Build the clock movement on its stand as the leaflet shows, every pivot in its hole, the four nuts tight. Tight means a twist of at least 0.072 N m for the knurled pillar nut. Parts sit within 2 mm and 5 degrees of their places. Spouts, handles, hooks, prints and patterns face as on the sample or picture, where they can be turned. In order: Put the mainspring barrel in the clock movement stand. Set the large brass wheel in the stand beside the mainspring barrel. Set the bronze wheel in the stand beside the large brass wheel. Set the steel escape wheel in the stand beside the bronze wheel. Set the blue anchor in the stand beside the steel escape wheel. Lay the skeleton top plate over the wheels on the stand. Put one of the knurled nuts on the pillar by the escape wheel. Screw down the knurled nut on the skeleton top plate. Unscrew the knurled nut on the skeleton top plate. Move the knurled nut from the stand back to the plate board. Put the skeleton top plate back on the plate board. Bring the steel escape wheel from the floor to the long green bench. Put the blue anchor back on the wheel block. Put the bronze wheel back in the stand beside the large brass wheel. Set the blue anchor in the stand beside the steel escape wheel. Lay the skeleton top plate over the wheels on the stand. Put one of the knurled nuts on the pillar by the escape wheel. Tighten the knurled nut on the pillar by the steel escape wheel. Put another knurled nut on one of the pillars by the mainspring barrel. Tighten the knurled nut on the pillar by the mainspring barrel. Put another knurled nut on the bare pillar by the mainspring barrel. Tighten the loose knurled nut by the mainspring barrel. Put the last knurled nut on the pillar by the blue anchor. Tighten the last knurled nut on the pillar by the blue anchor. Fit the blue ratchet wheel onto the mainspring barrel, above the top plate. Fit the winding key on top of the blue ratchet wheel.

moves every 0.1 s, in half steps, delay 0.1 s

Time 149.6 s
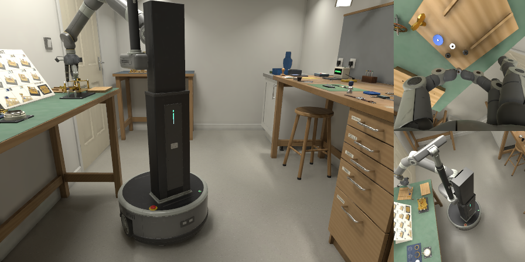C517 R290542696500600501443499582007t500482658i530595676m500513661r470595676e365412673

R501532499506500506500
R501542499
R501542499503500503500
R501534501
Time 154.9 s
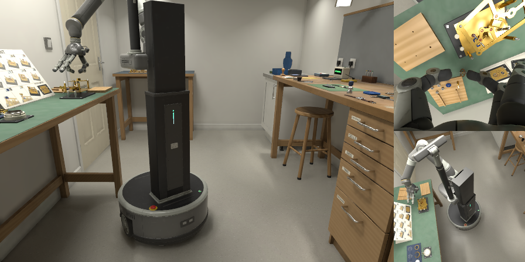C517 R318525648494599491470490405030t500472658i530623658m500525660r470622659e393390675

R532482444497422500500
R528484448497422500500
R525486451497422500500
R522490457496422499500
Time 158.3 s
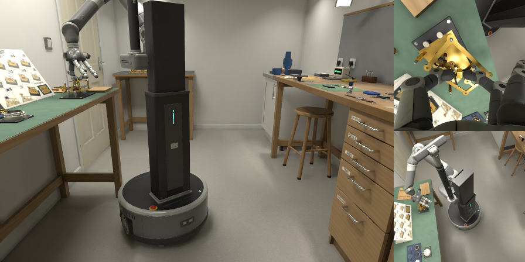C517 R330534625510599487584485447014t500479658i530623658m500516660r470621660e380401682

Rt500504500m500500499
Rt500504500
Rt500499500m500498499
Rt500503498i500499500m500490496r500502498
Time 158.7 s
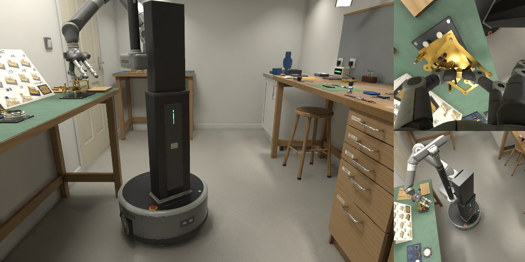C517 R330534624510599487584485447010t500482658i530623658m500516660r470621660e380401682

Rt500507496i500496504m500483492r500498501
Rt500510494i500493506m500481489r500495504
Ri500492506m500483490r500494505
Rt500511494i500492506m500483490r500495503
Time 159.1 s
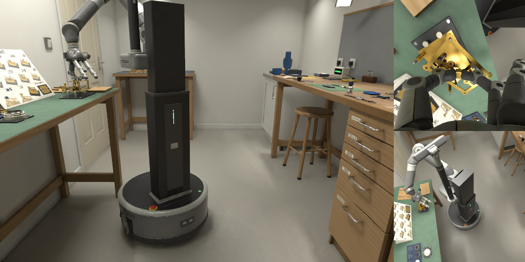C517 R330535624510599487584485447006t500482657i530617663m500512659r470614666e380402682

R500498500i500494505r500496502
R500496500i500494504r500496502
R500492500i500496502r500492505
R500488500r500492505
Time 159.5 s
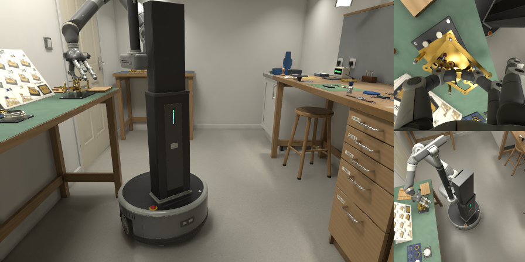C517 R330534624510599487583485447006t500483657i530607671m500512659r470608669e381401682

R500486500r500492504
R500486500
R500484500r500497501
R500482500r500496502
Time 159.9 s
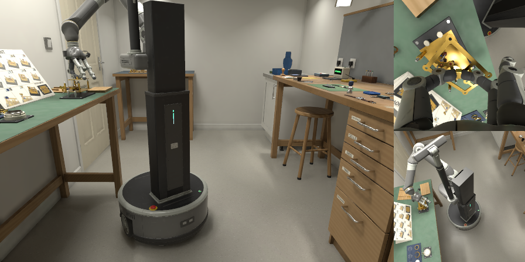C517 R330531624510599487584485447006t500483657i530602674m500512659r470599674e382400682

R500480500
R500478500
R500478500
R501480501
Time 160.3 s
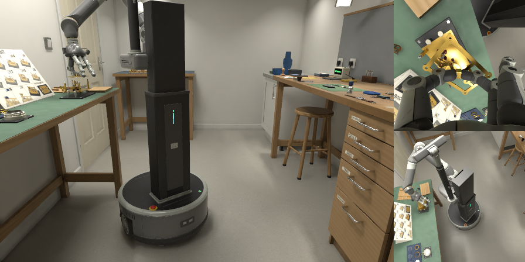C517 R330527624510599487584485447006t500483657i530602674m500512659r470596676e385398682

R500486500
R500492500
R500498500
hold
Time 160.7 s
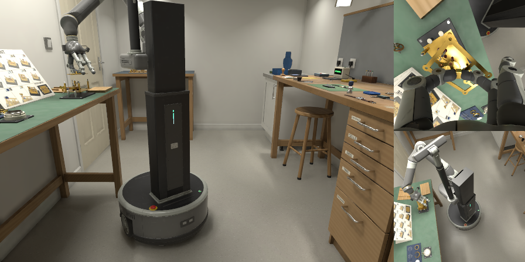C517 R330525624510599487584485447006t500483657i530602674m500512659r470595676e386397682

hold
R499482501
R496466504500502500500
R487460513500508500500
R477462522500520500500
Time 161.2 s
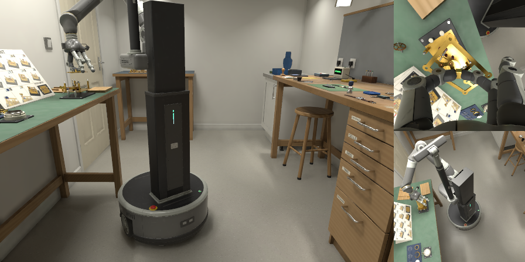C517 R330520625509599487583485446006t500483657i530602674m500512659r470595676e389395681

R470468529500544500500
R467474532501566501500
R464478535503576500500
R458480538503576500500
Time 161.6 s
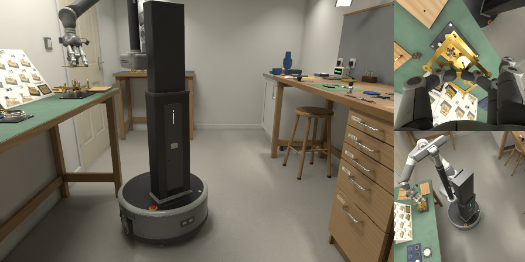C517 R323513631504599485556486418006t500483657i530602674m500512659r470595676e394391679

R453484540503576500500
R451486544503576500500
R448488547503576500500
R445490550503576500500
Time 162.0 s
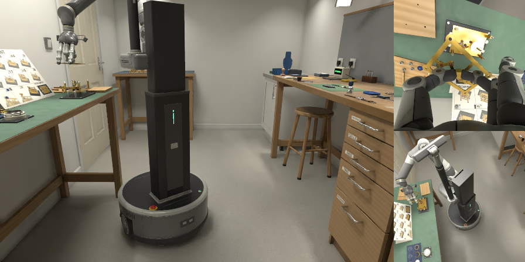C517 R312510641496599488501488401006t500483657i530602674m500512659r470595676e394389675

R443492550503576500500
R441496551503578500500
R441500551503578500500
R440502553501576499500
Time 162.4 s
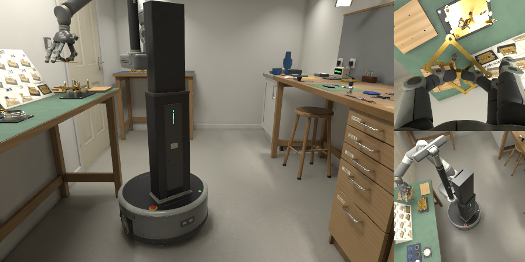C517 R299509652491599494444490418006t500483657i530602674m500512659r470595676e388392672

R440506553501576499500
R440508553501576499500
R441512551501576499500
R443516550501576499500
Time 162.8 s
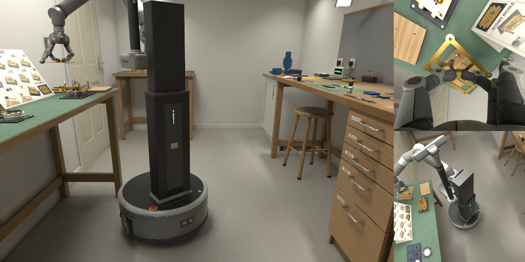C517 R285510664491600500407492463006t500483657i530602674m500512659r470595676e378398670

R445522547500576500500
R448524544500578500500
R451528542500578500500
R456534537500576500500
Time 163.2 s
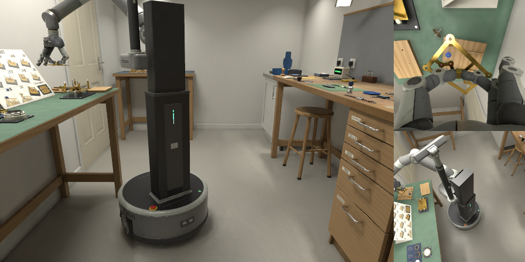C517 R273515675494600504403494522005t500483657i530602674m500512659r470595676e366408668

R460540533499576499500
R464542532499576499500
R470548526500572500500
R476552521499562501500
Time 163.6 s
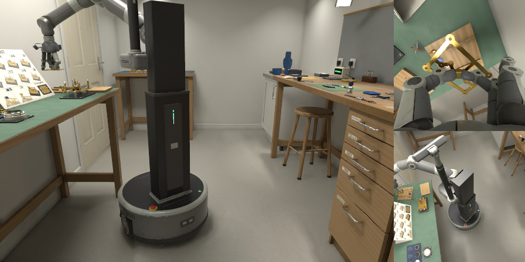C517 R264525682499600505431496573005t500483657i530602674m500512659r470595676e356422666

R484556515499538501500
R490558510
R496546504
R499528501
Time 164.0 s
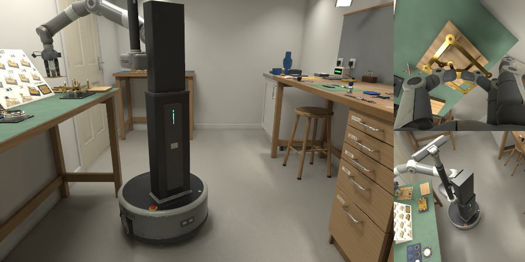C517 R261538685501600505451496587005t500483657i530602674m500512659r470595676e351431667

R501510501
hold
hold
hold
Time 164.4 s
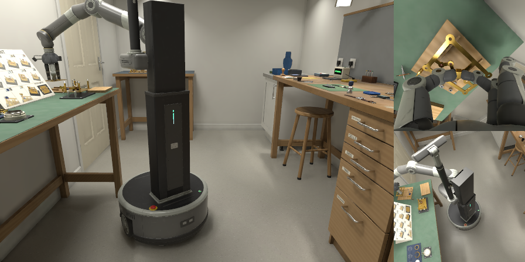C517 R261540685500600505450496587005t500483657i530602674m500512659r470595676e351432667

R501516501
R501534501
R501546501
R501546501e491524508
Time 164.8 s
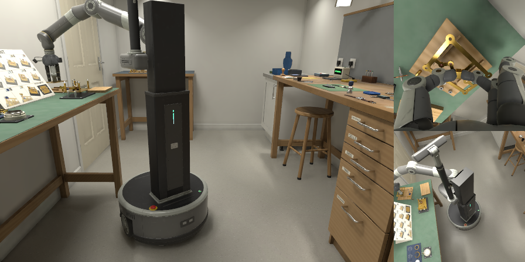C517 R261545686500600505450496586005t500483657i530602674m500512659r470595676e349435667

R501536501e494520508
R500524500501500501500e494514506
R499510499e497506500
R501502499
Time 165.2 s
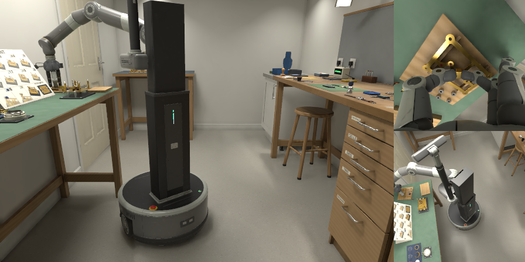C517 R261553686500600505450495587005t500483657i530602674m500512659r470595676e348438669

hold
hold
R500500500t500508496i500505497m500487494r500499500
Rt500503499i500502499m500495498r500499500
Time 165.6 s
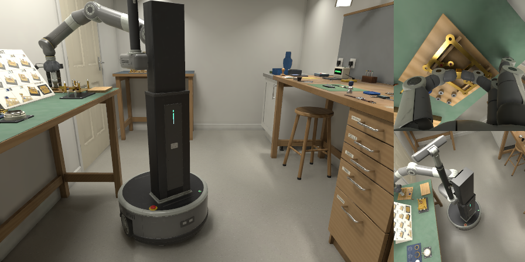C517 R261553686500600505450495587006t500483657i530602674m500512659r470595676e348438669

Rt500499500i500501500m500501500r500501500
Rt500498500i500499500m500502500r500501500
Rt500497499m500502499
Rt500496500i500497502m500503499
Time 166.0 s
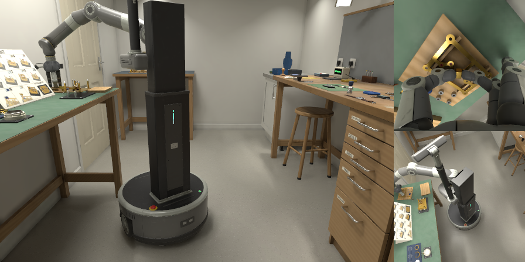C517 R261552686500600505450495587010t500481657i530601674m500514660r470596676e348438668

Rt500492502i500510494m500509500r500514492
Rt500491502i500515490r500517490
Rt500492502i500515489m500505501r500518489
Rt500493501i500508494r500516489
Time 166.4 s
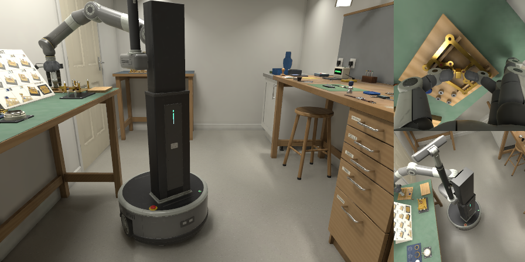C517 R261552686500600505450495587025t500474657i530613667m500522660r470611667e348438669

Ri500505496r500512491
Ri500505496r500508493
Rt500498502i500505496
Rt500499502i500505496r500503497
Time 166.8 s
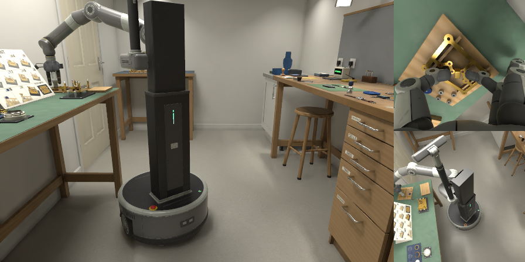C517 R261552686500600505450495587029t500471657i530617664m500523660r470621660e348438669

Rt500500502i500505496r500505496
R500500500t500501502i500505495
R500488500i500505495r500502498
R501476501t500501501i500505496
